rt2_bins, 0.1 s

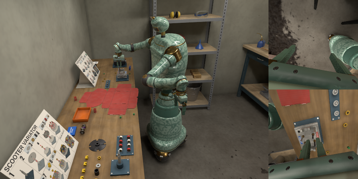R 436 -270 141, 1 1 -100, 98 -20 1, 19. L 154 573 83, 0 0 -100, 0 -100 0, 110. Base. Camera 711 1599 832, -20 -87 -46, -97 24 -4

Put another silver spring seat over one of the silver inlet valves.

0 137 129 136 128 128 128 212 128 128 128 128 128 128 0 128 128 128
